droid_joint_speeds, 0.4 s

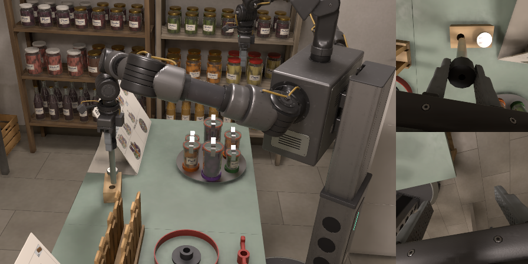R joints 132 45 -130 103 -77 26 -70, 501 -389 301, -1 0 -100, 51 -86 0, 92. L joints 115 40 -124 85 -74 20 -22, 575 390 220, 1 0 -100, 44 -90 0, 34. Torso joints 732. Base. Camera -313 1303 993, 45 -74 -50, -84 -54 4

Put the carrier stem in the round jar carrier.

[0.01, 0.00, 0.00, 0.00, -0.01, 0.01, 0.00, 0.16, 0.29, -0.19, 0.09, 0.64, 0.05, 0.12, 1.55, 1.00, -0.004, 0.000, 0.000, 0.000]
